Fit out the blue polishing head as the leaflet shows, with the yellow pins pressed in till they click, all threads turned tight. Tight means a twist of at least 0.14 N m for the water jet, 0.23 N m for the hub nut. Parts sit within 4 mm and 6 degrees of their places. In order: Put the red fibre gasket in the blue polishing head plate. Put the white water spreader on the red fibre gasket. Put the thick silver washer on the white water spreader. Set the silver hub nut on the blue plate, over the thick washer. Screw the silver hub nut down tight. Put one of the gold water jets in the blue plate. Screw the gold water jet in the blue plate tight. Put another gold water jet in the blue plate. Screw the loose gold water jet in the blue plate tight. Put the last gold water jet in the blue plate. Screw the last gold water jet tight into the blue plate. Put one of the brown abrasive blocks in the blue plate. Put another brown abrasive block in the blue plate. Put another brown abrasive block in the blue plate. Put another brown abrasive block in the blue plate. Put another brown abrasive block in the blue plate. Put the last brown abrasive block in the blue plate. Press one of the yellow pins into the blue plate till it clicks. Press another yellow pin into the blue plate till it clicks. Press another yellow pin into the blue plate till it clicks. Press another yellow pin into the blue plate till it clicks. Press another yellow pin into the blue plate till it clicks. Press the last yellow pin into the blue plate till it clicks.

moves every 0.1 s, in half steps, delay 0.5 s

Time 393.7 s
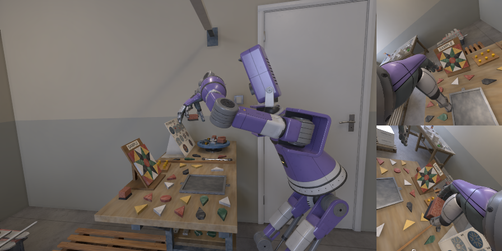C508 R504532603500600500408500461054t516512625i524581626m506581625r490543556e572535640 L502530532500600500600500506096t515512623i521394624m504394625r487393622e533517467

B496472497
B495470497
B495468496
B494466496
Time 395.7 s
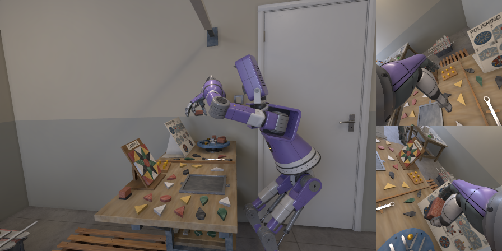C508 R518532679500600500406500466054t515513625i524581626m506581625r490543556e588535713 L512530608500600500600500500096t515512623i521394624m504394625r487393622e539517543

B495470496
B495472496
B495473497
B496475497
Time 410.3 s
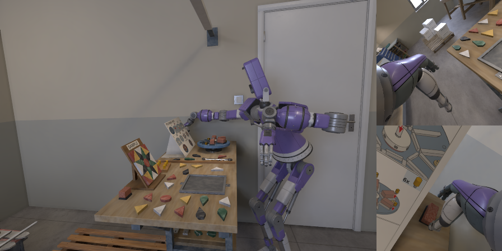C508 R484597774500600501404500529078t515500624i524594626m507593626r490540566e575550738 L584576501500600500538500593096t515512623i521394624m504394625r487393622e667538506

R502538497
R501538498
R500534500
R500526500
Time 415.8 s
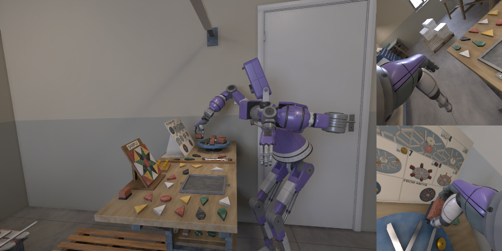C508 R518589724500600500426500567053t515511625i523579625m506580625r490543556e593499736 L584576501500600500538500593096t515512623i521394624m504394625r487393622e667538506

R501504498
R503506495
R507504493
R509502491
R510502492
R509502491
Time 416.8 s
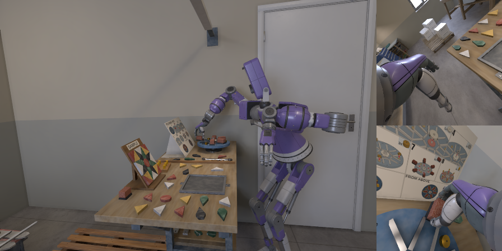C508 R519592722500600500426500567053t515511625i523580625m506580625r490543556e592501737 L584576501500600500537500593096t515512623i521394624m504394625r487393622e667538506

R509502491
R509500491
R509500491
R509500491
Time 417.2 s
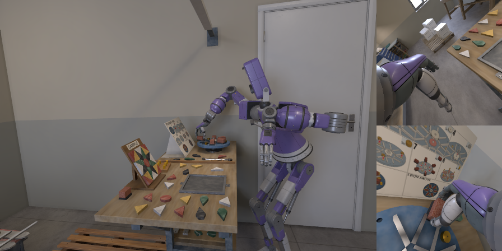C508 R521592721500600500425500567054t515511625i523580625m506580625r490543556e593500737 L584576501500600500537500593096t515512623i521394624m504394625r487393622e667538506

R509500491
R510500492
R509500494
R509500491
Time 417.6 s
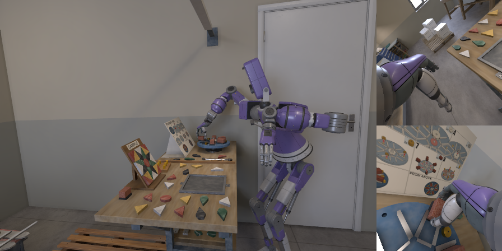C508 R523591719500600500426500567054t515511625i523580625m506580625r490543556e593500737 L584576501500600500537500593096t515512623i521394624m504394625r487393622e667538506

R509500491
R509502491
R509500491
R509500491
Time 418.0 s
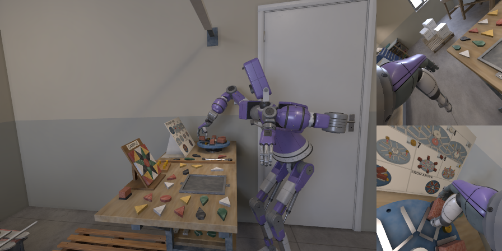C508 R525592717500600500426500567054t515511625i523580625m506580625r490543556e594499737 L584576501500600500538500593096t515512623i521394624m504394625r487393622e667538506

R510500492
R510500492
R509500491
R509500491
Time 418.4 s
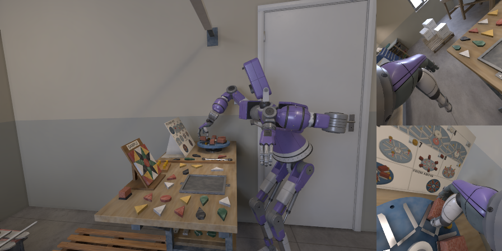C508 R527592716500600500426500567053t515511625i523580625m506580625r490543556e594499737 L584576501500600500537500593096t515512623i521394624m504394625r487393622e667538506

R507500493
R507500493
R509500491
R506500495
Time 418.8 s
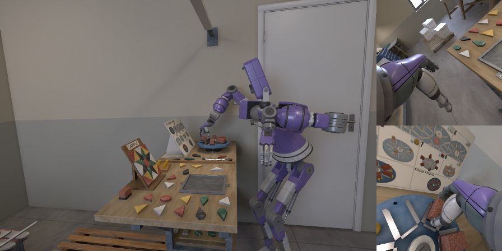C508 R529592714500600500426500567054t515511625i523580625m506580625r490543556e594499737 L584576501500600500537500593096t515512623i521394624m504394625r487393622e667538506

hold
hold
R501498498
hold
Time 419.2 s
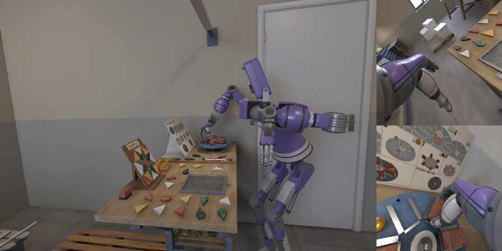C508 R530591712500600500426500567054t515511625i523580625m506580625r490543556e595499737 L584576501500600500537500593096t515512623i521394624m504394625r487393622e667538506

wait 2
R501500498t502521497i499489499m500490498
R504502498t501509499i500495499m500495499
R504502498500500497500t500499500i500501500m500500501
R502496497m500501500
R501478498t500498500i500501500
R501458498t500497500i500501500m500501499
R501452498t500496500i500503500m500503500
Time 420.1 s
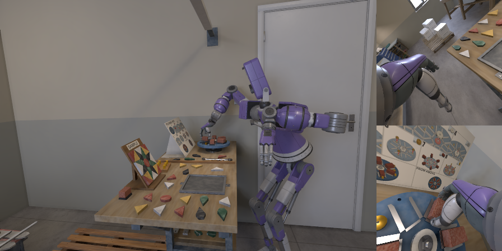C508 R530591712499600500426500567054t515512625i523580625m507580625r490543556e595499737 L584576501500600500537500593096t515512623i521394624m504394625r487393622e667538506

R500458500t500496500i500504500m500505500r500498504
R499478502m500503500r500497506
R499492502t500499500r500498507
Rr500500506
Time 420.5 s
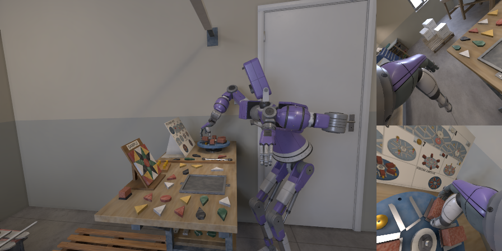C508 R531589712501600500426501567058t515510624i524583625m507583626r490543556e597496735 L584576501500600500537500593096t515512623i521394624m504394625r487393622e667538506

Rr500500504
hold
B500501500
B501502500
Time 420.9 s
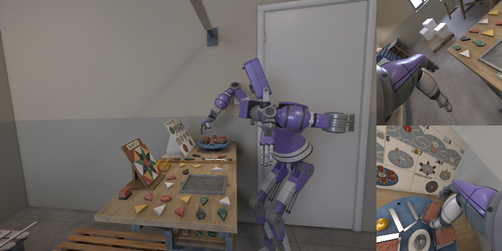C508 R531582712501600500426501567066t515506625i524587625m507587625r490540561e600492734 L584576501500600500537500593096t515512623i521394624m504394625r487393622e667538506

R501500498 B502504499
B503507499
B504509499
B505510499
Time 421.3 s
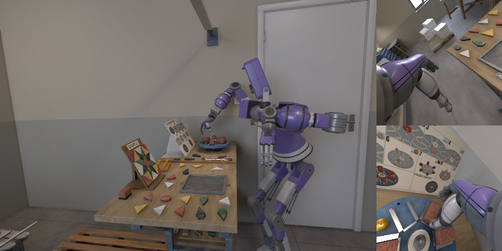C508 R531582712501600500426501567067t515506624i524587625m507587625r490540566e600492734 L584576501500600500537500593096t515512623i521394624m504394625r487393622e667538506

B506512498
B506514498
B507516498
B508518498
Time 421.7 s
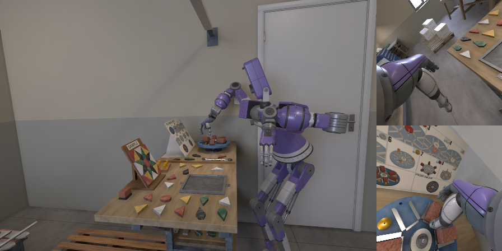C508 R531582709501600500426501567067t515506624i524587625m507587625r490540566e600492731 L584576498500600500538500593096t515512623i521394624m504394625r487393622e666538503

B508519497
B509521497
B510523497
B511524497
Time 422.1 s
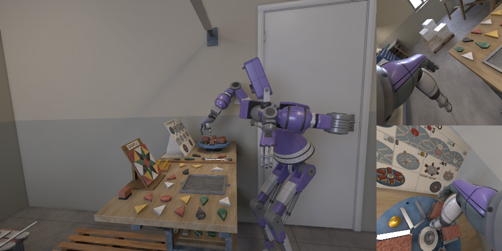C508 R531582704501600500426501567067t515506624i524587625m507587625r490540566e600492725 L582576492500600500538500592096t515512623i521394624m504394625r487393622e665538497

B511526496
B512527496
B513529496
B513530496
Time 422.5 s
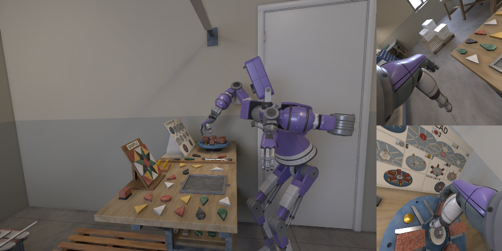C508 R530582695501600500427501568067t515506624i524587625m507587625r490540566e600492716 L580576484500600500539500592096t515512623i521394624m504394625r487393622e663538487

B514531496
B515532496
B515533496
B515535495
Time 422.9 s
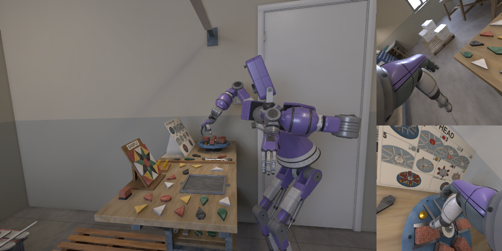C508 R530582684501600500427501569067t515506624i524587625m507587625r490540566e599492705 L577576472500600500540500592096t515512623i521394624m504394625r487393622e660538475

B516537495
B517537495
B517538495
B517539495
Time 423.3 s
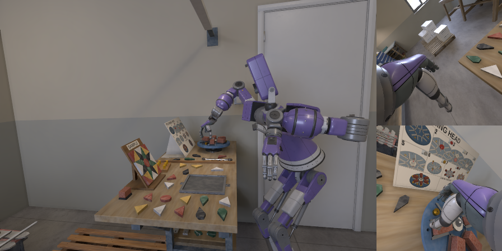C508 R528582671501600500428501570067t515506624i524587625m507587625r490540566e598492691 L573576458500600500541500591096t515512623i521394624m504394625r487393622e656538460

B517539495
B518540495
B518541494
B519541494
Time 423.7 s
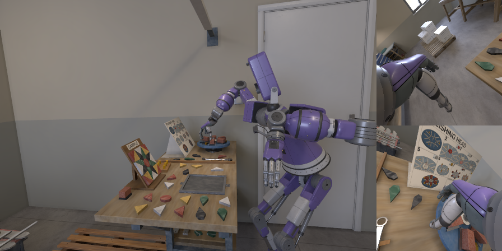C508 R527582656501600500429501571067t515506624i524587625m507587625r490540566e597492674 L569576442500600500542500591096t515512623i521394624m504394625r487393622e652538443

B518541494
B519542494
B519543494
B519543495
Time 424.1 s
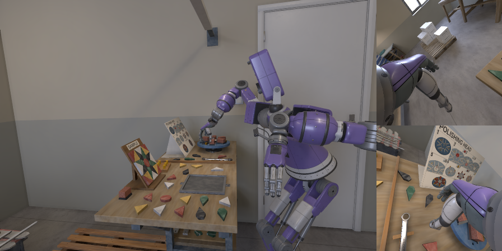C508 R526582640501600500430501572067t515506624i524587625m507587625r490540566e596492657 L564576425500600500544500590096t515512623i521394624m504394625r487393622e647538425

B519542495
B519542494
B519542494
B519542494
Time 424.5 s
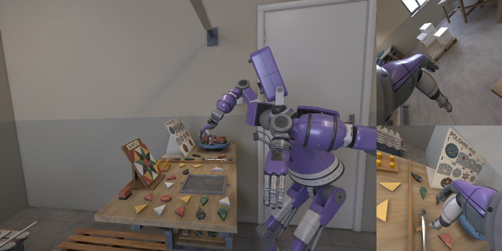C508 R524582623501600500432501573067t515506624i524587625m507587625r490540566e595492639 L559576408500600500545500589096t515512623i521394624m504394625r487393622e641538406

B519542495
B518541495
B518541495
B518541494
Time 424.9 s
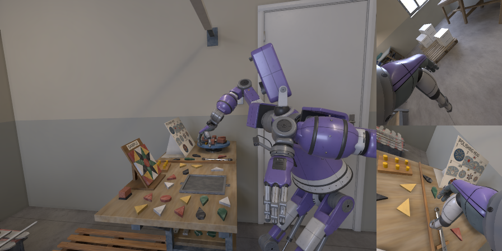C508 R522582605501600500433501574067t515506624i524587625m507587625r490540566e593492620 L553576390500600500547500588096t515512623i521394624m504394625r487393622e635538387

B518541494
B517539494
B517538495
B517537495
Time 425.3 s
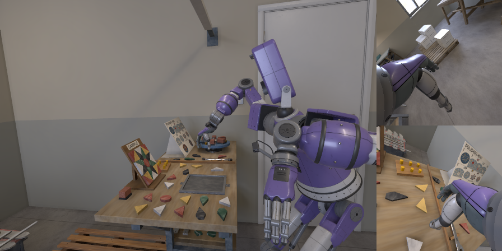C508 R519582588501600500434501575067t515506624i524587625m507587625r490540566e590492602 L547576373500600500548500588096t515512623i521394624m504394625r487393622e630538368

B516536495
B515535495
B515535496
B515534496
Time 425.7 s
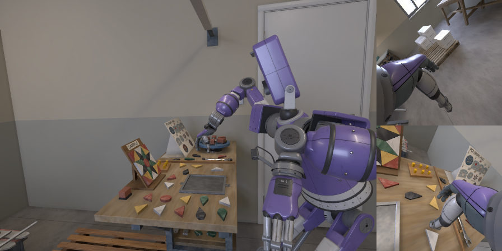C508 R517582572501600500435501576067t515506624i524587625m507587625r490540566e588492585 L541576356500600500550500587096t515512623i521394624m504394625r487393622e623538350

B515533496
B514531496
B513529496
B513529496
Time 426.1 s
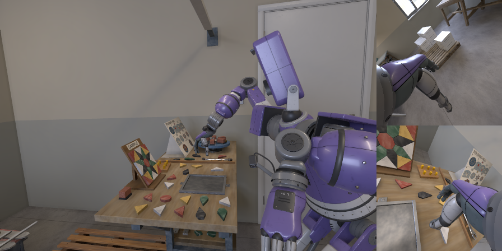C508 R514582558501600500436501577067t515506624i524587625m507587625r490540566e585492569 L535576341500600500551500586096t515512623i521394624m504394625r487393622e618538334

B512527496
B511525496
B511524497
B510522497
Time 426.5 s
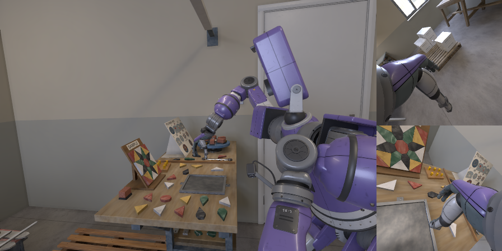C508 R511582545501600500437501578067t515506624i524587625m507587625r490540566e583492556 L530576328500600500552500585096t515512623i521394624m504394625r487393622e612538320

B509520497
B508518497
B507517498
B507516498
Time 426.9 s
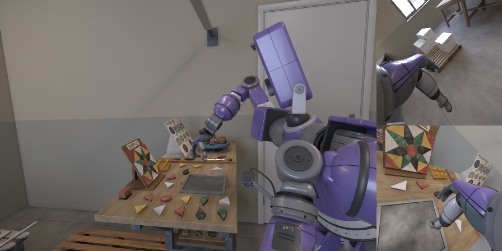C508 R509582535501600500438501579067t515506624i524587625m507587625r490540566e581492545 L526576318500600500553500585096t515512623i521394624m504394625r487393622e608538309

B506514499
B505512499
B504509499
B504508498
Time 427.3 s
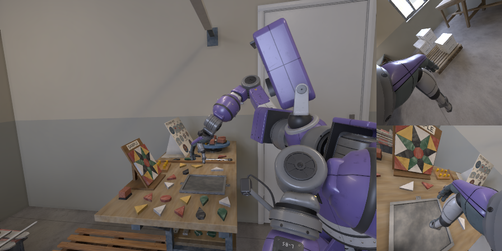C508 R508582527501600500439501579067t515506624i524587625m507587625r490540566e579492536 L522576310500600500553500585096t515512623i521394624m504394625r487393622e604538300

B503506499
B502504499
hold
hold
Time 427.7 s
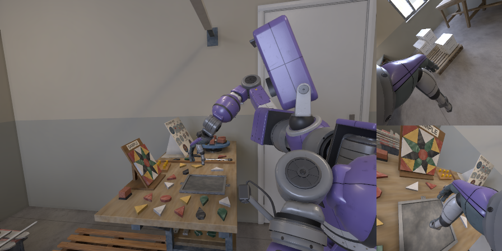C508 R506582522501600500439501579067t515506624i524587625m507587625r490540566e578492531 L520576305500600500554500584096t515512623i521394624m504394625r487393622e603538295

hold
hold
hold
hold
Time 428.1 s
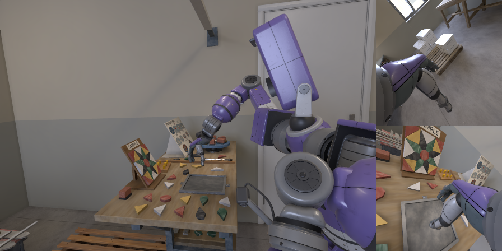C508 R506582520501600500439501579067t515506624i524587625m507587625r490540566e578492529 L519576303500600500554500584096t515512623i521394624m504394625r487393622e601538293

B502505501
B505513502
B508521504
B510526504
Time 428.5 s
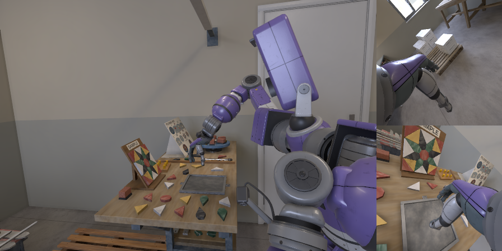C508 R506582520501600500439501579067t515506624i524587625m507587625r490540566e578492529 L519576303500600500554500584096t515512623i521394624m504394625r487393622e601538293

B510526504
B509521504
B505512503
hold
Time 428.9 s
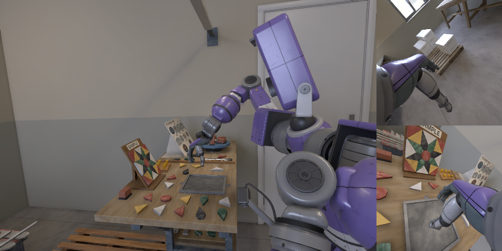C508 R504582516501600499439501579067t515506624i524587625m507587625r490540566e576492524 L519576298500600500554500584096t515512623i521394624m504394625r487393622e601538288

hold
hold
hold
hold
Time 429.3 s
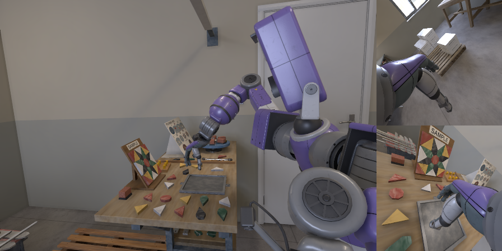C508 R501582504501600500438500578067t515506624i524587625m507587625r490540566e573492515 L518577287500600500553499585096t515512623i521394624m504394625r487393622e600538279

hold
hold
R473504496500492500500t500502500i500497500m500497500
R444510490500480500500t500505500i500495500m500495500
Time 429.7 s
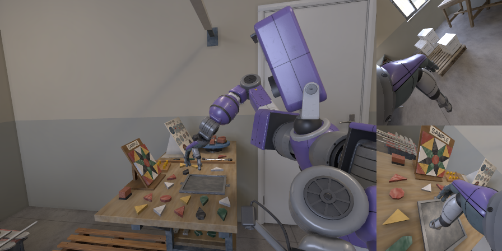C508 R501582505501600500438501578067t515506624i524587625m507587625r490540566e573492515 L518576288500600500553500585096t515512623i521394624m504394625r487393622e600538279

R413516485500470500500i500495500m500495500
R392520483500464503500t500504500i500496500m500496500e429542511
R383520481500460503500t500501500i500499500m500499500e422536499
R379520481499458502500t501506500i500497500m500497500r500500499e418532488
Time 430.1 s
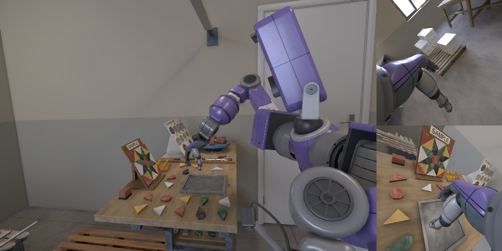C508 R499582505500600500436500577066t515506624i524587625m507587625r490540566e572493515 L518576288500600500553500585096t515512623i521394624m504394625r487393622e600538279

R378522482499462502500t500501500i500499500m500499500r500500501e414526476
R377522487500464503500t500505500i500497500m500497500r500500501
R377522494500470503500t500499500i500501500m500501500
R378522500500474503500t500499500i500501500m500501500
